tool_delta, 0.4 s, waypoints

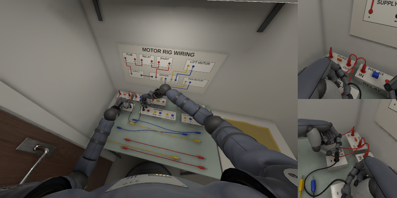R -41 604 412, -30 87 -38, -66 9 74, 0, tips 18 38 107, 19 52 108, 7 44 69, -10 41 62, -21 40 56. L -143 599 438, 55 74 39, 53 5 -85, 0, tips 17 -39 107, 19 -52 108, 7 -45 62, -10 -43 56, -22 -42 51. Base. Camera 676, 0 78 63, 100 0 0

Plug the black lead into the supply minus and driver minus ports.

R501501503501497501501t501505497i501495497m500500500r500500499l500500499 L498500502501501501501t503485490i503513491m500500501r500500500l500500500 B500500500
